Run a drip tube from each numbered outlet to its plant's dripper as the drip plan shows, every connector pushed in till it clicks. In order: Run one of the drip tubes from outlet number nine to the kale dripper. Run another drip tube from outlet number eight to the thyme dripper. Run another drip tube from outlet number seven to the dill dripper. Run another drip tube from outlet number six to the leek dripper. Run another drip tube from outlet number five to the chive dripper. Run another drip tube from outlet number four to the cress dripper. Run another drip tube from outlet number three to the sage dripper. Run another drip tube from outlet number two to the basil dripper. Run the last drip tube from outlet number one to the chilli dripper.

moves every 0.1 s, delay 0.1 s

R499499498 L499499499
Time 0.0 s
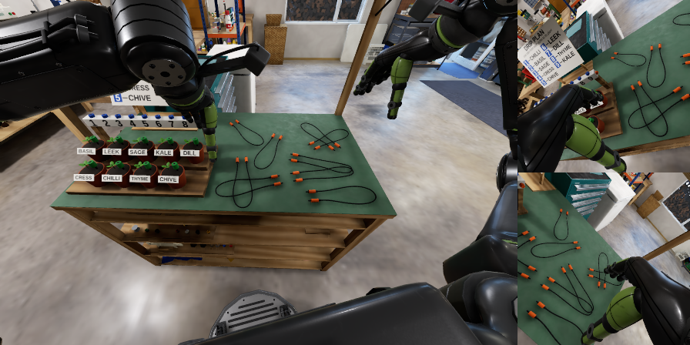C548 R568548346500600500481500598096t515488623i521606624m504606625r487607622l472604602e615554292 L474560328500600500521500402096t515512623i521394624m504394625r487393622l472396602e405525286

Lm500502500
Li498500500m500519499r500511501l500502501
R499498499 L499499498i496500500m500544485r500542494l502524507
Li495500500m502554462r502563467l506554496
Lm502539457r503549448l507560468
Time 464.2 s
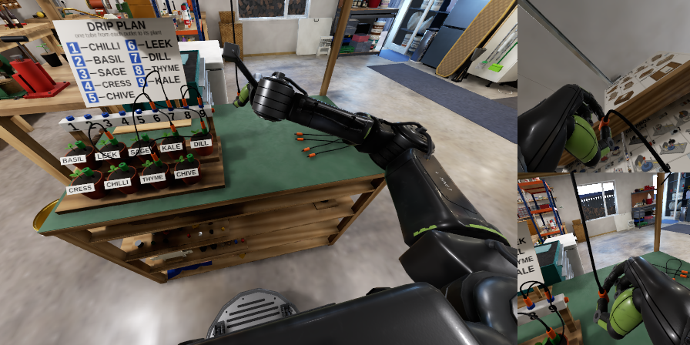C548 R487559375439561550546476585002t518534606i519556609m507545563r489543556l478542551e576562320 L468441386480500598500600500003t518467607i518443608m507455562r490457556l478458551e439500282

hold
hold
L486517495497499493500
L473536495494498486500
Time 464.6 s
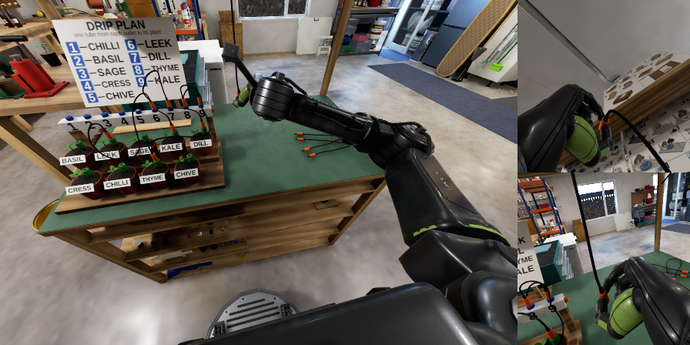C548 R487559375439562550546476585002t518534606i519556609m507545563r489543556l478542551e576562320 L468441386480500598500600500003t518467607i518443608m507455562r490457556l478458551e439500281

L467544497493498484500e464508499
L467545497492498484500e468509498
L469544496492498484500e470511498
L470543496492498484500e472513499
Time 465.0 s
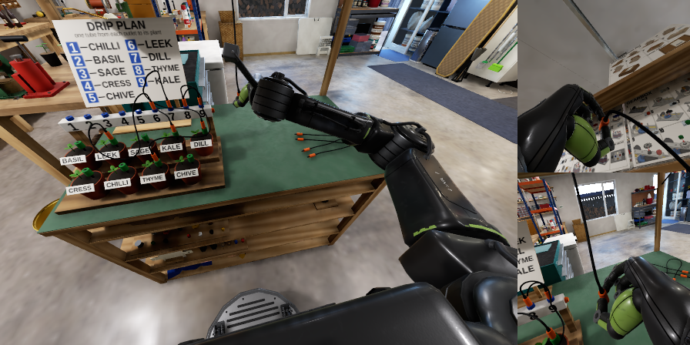C548 R487560375439562550546476585002t518534606i519556609m507545563r489543556l478542551e576562320 L456460385479514597522597490003t518467607i518443608m507455562r490457556l478458551e424503280

L470542496492498484500e474514499
L469543497491498484500e475516499
L469543497491498485500e476517499
R498497499 L469543497492498485500e477517498
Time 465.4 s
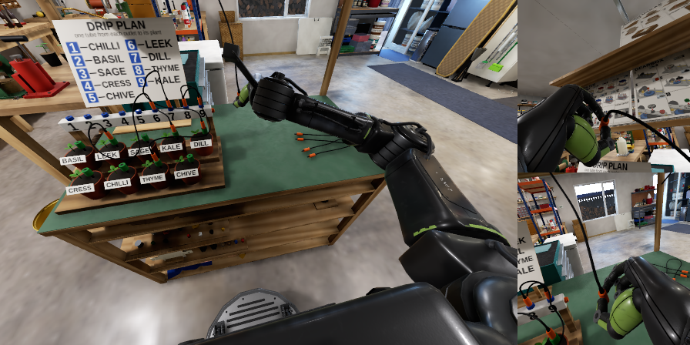C548 R487560375439562550546476585002t518534606i519556609m507545563r489543556l478542551e576562320 L442480384483530594545587480003t518467607i518443608m507455562r490457556l478458551e412510280

R491487499 L469543497492497484500e478517496
R482477498499500500500 L469543496492497484500e479518496
R478472498498499500500 L469543496492498484500e478520495
R477473498498499500500 L469543497492498484500e479520495
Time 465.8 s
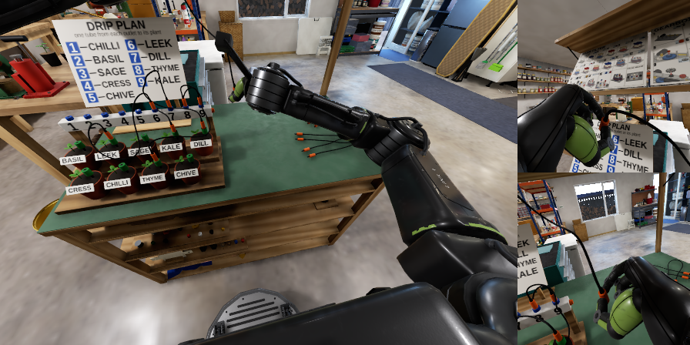C548 R483554375439562550546477586002t518534606i519556609m507545563r489543556l478542551e571559321 L429500383488545589565571473003t518467607i518443608m507455562r490457556l478458551e401517278

R478473498 L469543497492498484500e480520494
R479472498499500500500 L470543497493498485500e481520492
R479473498498499500500 L470543497493498485500e482520492
R479472498498499501500 L470542497492498484500e484520493
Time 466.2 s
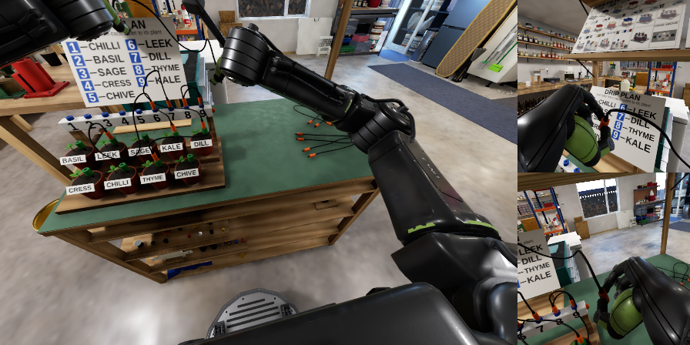C548 R473543375439563547545479587002t518534606i519556609m507545563r489543556l478542551e560551323 L416520382498556583580550468003t518467607i518443608m507455562r490457556l478458551e392526275

R479472499 L470542497492498484500e484520491
R479473499499500500500 L470544497492498485500e486520491
R479473498499499500500t501506497i501491494 L471544498493498485500e487519490
R480473498499499501500 L472544499493498485500
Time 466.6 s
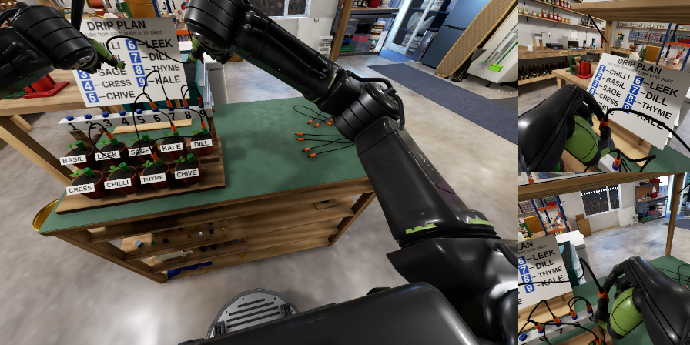C548 R464531375438564545545482588002t518534606i519556609m507545563r489543556l478542551e549542323 L402540381510565576591525466003t518467607i518443608m507455562r490457556l478458551e385535271

R480472498499500501500 L476545503493498486500
R480472499498500500500 L481546508494499488500
R480473499 L493539513497500493500
R482475498499499501500e477477487 L503529515e509509513
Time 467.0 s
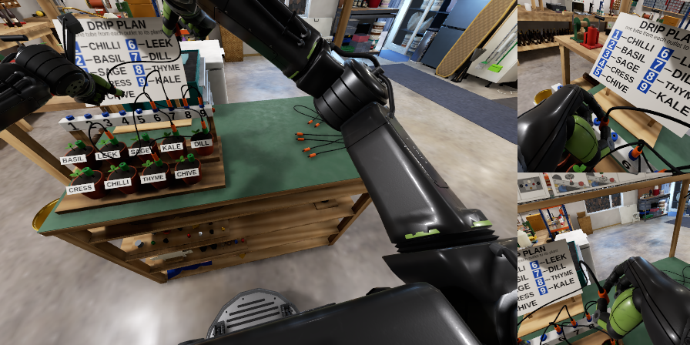C548 R454520375437565543544484588002t518533607i518556608m507545563r489543556l478542551e537533320 L392561383523568569594502467003t518467607i518443608m507455562r490457556l478458551e382544269

R490484498e487483491 L506515510
hold
L502498499t501492495i502508496
R502499499
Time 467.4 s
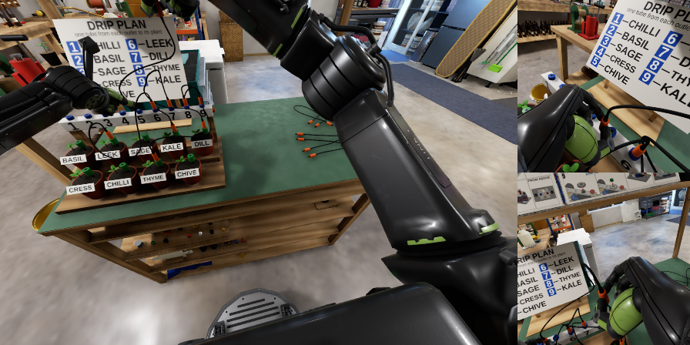C548 R449513374437565541543486589002t518533607i518556608m507545563r489543556l478542551e532526316 L393570388524568569594500466003t518467607i518443608m507455562r490457556l478458551e384546272

hold
hold
L502498499
R503498499 L503497499
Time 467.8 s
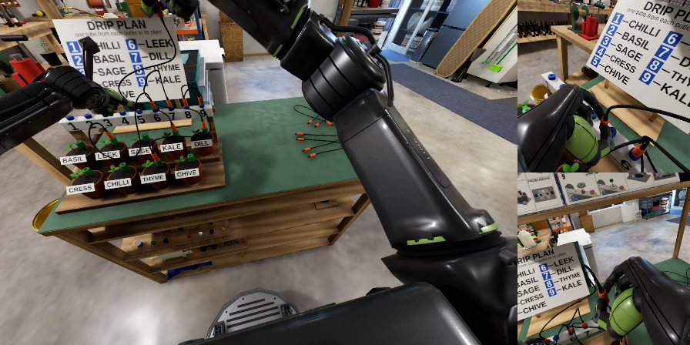C548 R448513374437565541543485589002t518533607i518556608m507545563r489543556l478542551e532526316 L392570388524568569594500467002t518466606i520443608m507455562r490457556l478458551e384546272

hold
hold
L502498499
hold
L502501504499499500500
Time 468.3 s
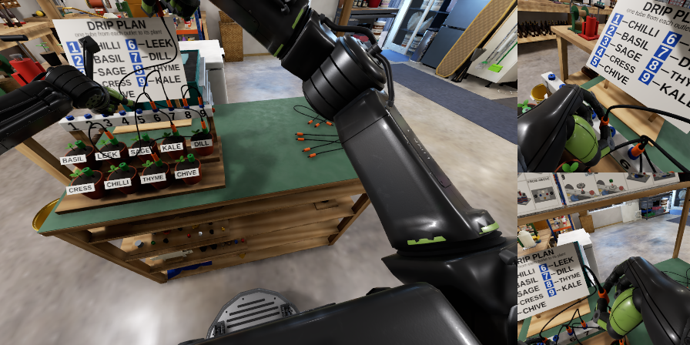C548 R449513374437565541543485589002t518533607i518556608m507545563r489543556l478542551e532526316 L393570388524568569594500467002t518466606i520443608m507455562r490457556l478458551e384546272

L504508515497499501500
L505512519496500502500
L504509512
L502504503
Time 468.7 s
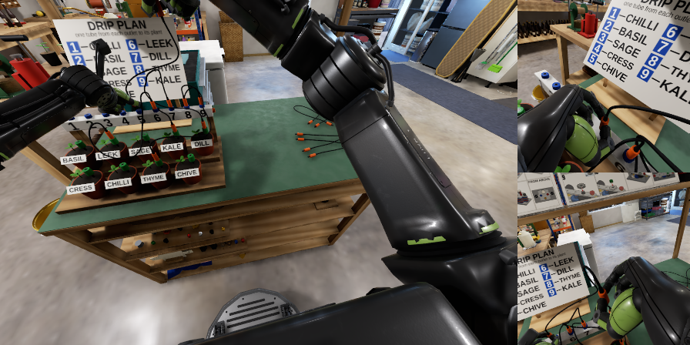C548 R449513375437565542543485589002t518533607i518556608m507545563r489543556l478542551e532526316 L394573393523571566594500467002t518466606i520443608m507455562r490457556l478458551e389547278

L500503498
R501499497 L500504498
L501504499
L501505500
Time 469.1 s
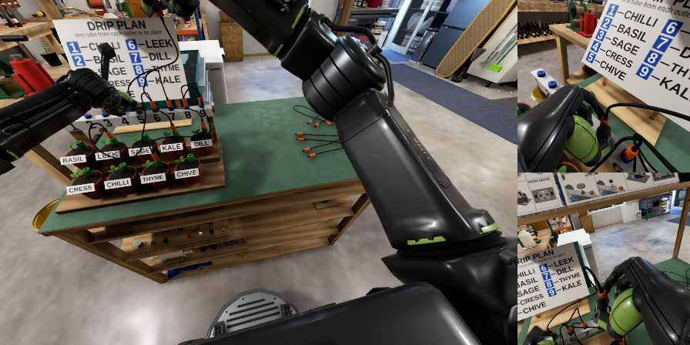C548 R449513374437565542543485589002t518533607i518556608m507545563r489543556l478542551e531527316 L394575394523571566594501467002t519466606i520443608m507455562r490457556l478458551e389548279

hold
hold
hold
hold
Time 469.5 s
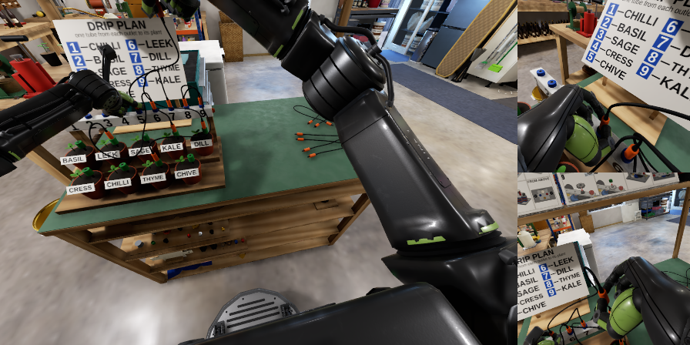C548 R449513375437565542543485589002t518533607i518556608m507545563r489543556l478542551e531527316 L394575394523571566594501467002t520466606i520443608m507455562r490457556l478458551e389548279

Lt499490495i501511494m500500501
Lt500483491i502517490r500500501
L501504499501500504500t501478487i504521486
L502506499502500508500i504521485r500500499
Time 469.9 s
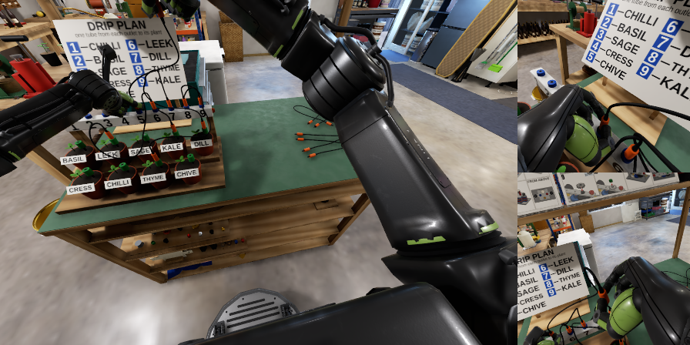C548 R449513375437565541543485589002t518533607i518556608m507545563r489543556l478542551e531527316 L394575394523571566594501467002t520466606i519443608m507455563r490457556l478458551e389548279

L502508499502500509500t501478486r500500499
L502510499502500509500
R501499500 L502511499501500507500
L501512499501499505500
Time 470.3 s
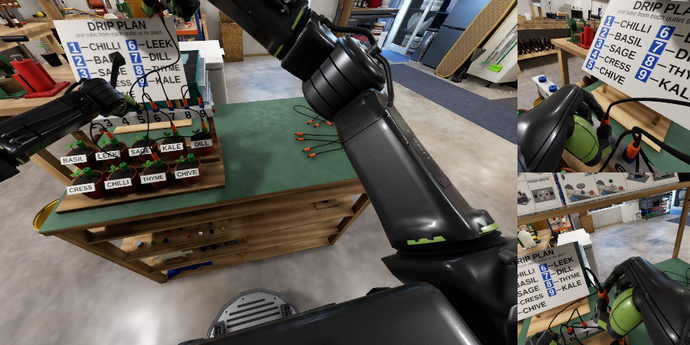C548 R449513375437565542543485589002t518533607i518556608m507545563r489543556l478542551e531527317 L394576394514571569593514467002t521466607i519443608m507455563r490457556l478459551e389549279

L501513499501500504500
L501514499500500504500
hold
hold
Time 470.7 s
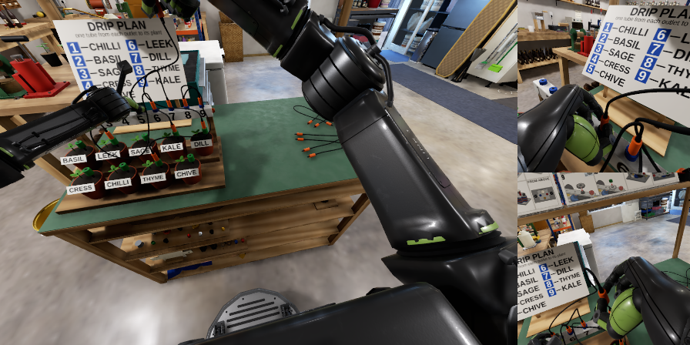C548 R449513375437565542543485589002t518533607i518556608m507545563r489543556l478542551e531527317 L393577394509569571592521468001t523466606i519444607m507455563r490457556l478459551e389550279

hold
L501499500500500500500
hold
hold
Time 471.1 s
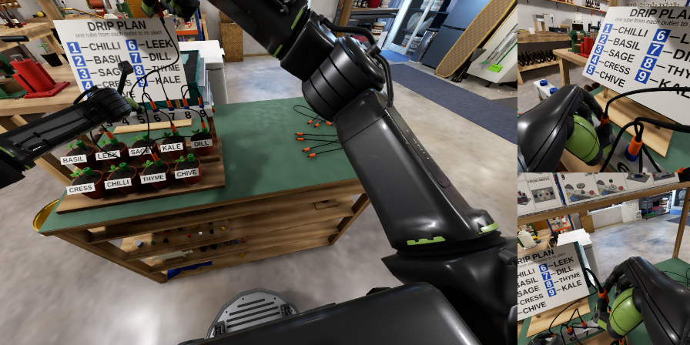C548 R449513375437565541543485589002t518533607i518556608m507545563r489543556l478542551e531527316 L394577394509570571592521468001t523466606i519444607m507455563r490457556l478459551e389550279

hold
L502498499
hold
hold
hold
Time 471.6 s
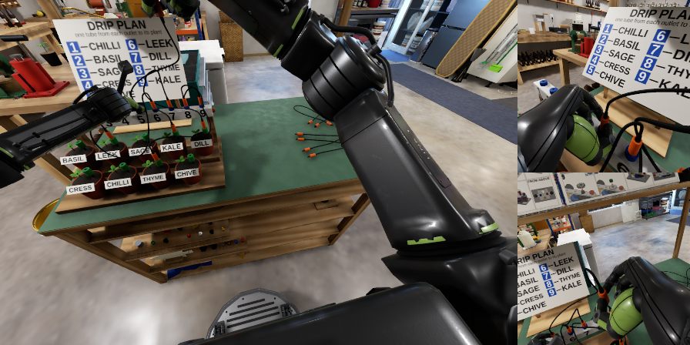C548 R449513375437565541543485589002t518533607i518556608m507545563r489543556l478542551e532527316 L394577394509569571592521468001t523466607i519444607m507455563r490457556l478459551e389550278

Lt499479487i504520487
Lt498485491i503513492m500501502r500501502l500500501
Lt496497497i500500498m500500506r500501504l501502506
Lt496505501i499491500m499501510r500502505l501502505
L501499499t495507502i499490501l500501503
Lt496508503i499491501r500500502l500500502
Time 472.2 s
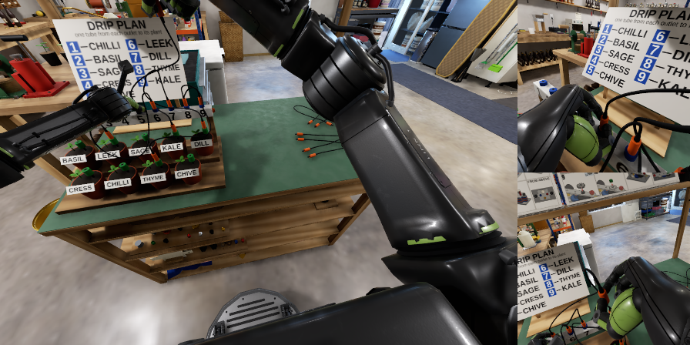C548 R449513374437565541543485589002t518533607i518556608m507545563r489543556l478542551e532527316 L394577394509569571592521468006t519468607i518438607m506456571r490459561l479461556e389550278

Lt498503499i499497500m500500502r500500502
Lt500500498i500501500r500500502l501500502
Lr500500502
Lr500500502l500500502
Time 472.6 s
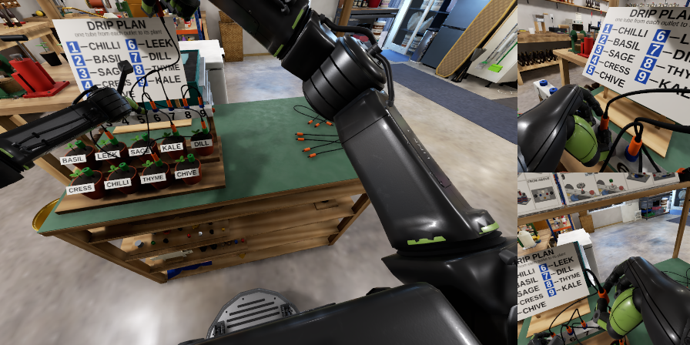C548 R449513374437565541543485589002t518533607i518556608m507545563r489543556l478542551e532527316 L394577394509569571592521468012t517472606i518434608m506457574r490459564l479461558e389550278

Lt500499500r500500502l500500501
hold
L501499497r500501501
L498503489499500501500
L494503479
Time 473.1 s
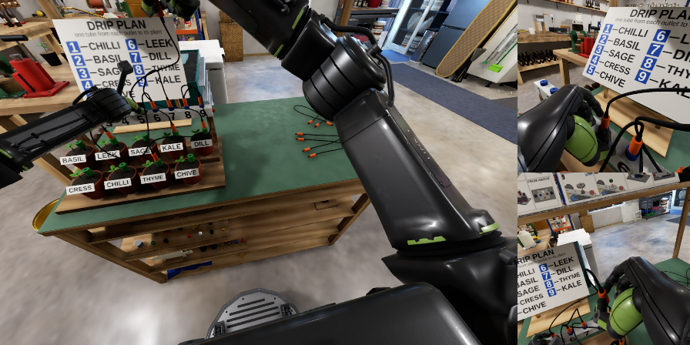C548 R449513374437565541543485589002t518533607i518556608m507545563r489543556l478542551e532527316 L394577393509570571592521468011t517471606i518434608m506457574r490460566l478461559e389550278

L490490468
L489474461
L493463459500500499500e480484468
L500460461499501498500
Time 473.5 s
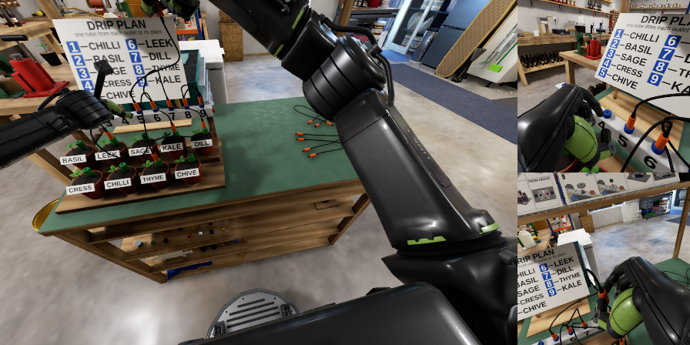C548 R449513374437565541543485589002t518533607i518556608m507545563r489543556l478542551e532526316 L389572379508570571592522468011t517471606i518434608m506457574r490460566l478461559e380549267

L514462464498502495500
L526465467497502493500
L532467468496503492500
L534467467496503492500
